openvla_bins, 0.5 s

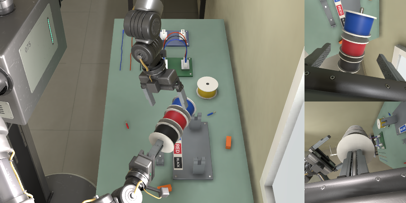R 21 136 1367, 45 -66 60, -1 67 74, 10. L 49 5 1386, 31 76 57, 83 8 -56, 110. Base. Camera 1358, 0 -67 -74

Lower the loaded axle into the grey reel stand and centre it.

129 127 130 128 129 129 1 127 129 127 130 126 128 254 128 128 128
